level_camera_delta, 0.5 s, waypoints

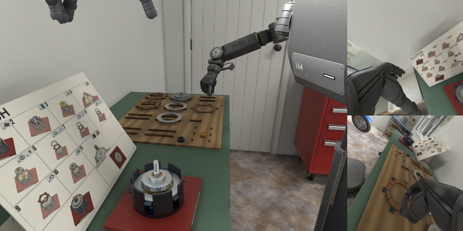R 165 352 1079, 0 100 0, -60 0 -80, 0, tips 15 33 90, 16 42 92, 5 36 58, -8 34 51, -18 33 47. L -77 -10 301, 0 100 0, 100 0 5, 81, tips 13 10 103, 18 -89 104, 3 -90 105, -11 -90 102, -24 -88 86. Base. Camera 410, -1 38 92, 100 3 0

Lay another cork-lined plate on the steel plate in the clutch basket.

R500500500500501500553t498459514i496545512m500499503r500500502l500500501 L500500500500500500500 B500500500
